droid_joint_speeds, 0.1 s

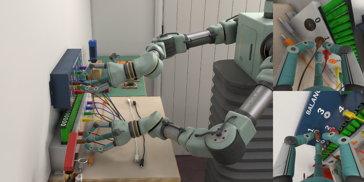R joints 79 -4 -86 77 32 -96 -65, 708 108 241, 97 1 -24, -24 0 -97, 24, tips 0 -21 147, 17 10 146, -17 10 147. L joints 48 36 -72 94 -3 -64 -76, 693 199 60, 97 0 -24, 24 1 97, 24, tips 0 20 147, 18 -10 147, -17 -10 147. Torso joints 421. Base. Camera 549 1194 635, -2 -93 -37, -100 2 0

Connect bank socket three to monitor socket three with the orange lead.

[0.05, 0.01, 0.24, 0.19, 0.43, -0.30, -0.12, 0.81, 0.000, 0.000, 0.000, 0.000, 0.000, 0.000, 0.000, 0.000, 0.000, 0.11, 0.12, 0.03, 0.39, 0.67, -0.37, -0.25, 0.81, 0.000, 0.000, 0.000, 0.000, 0.000, 0.000, 0.000, 0.000, 0.000, 0.000, 0.000, 0.000, 0.00]
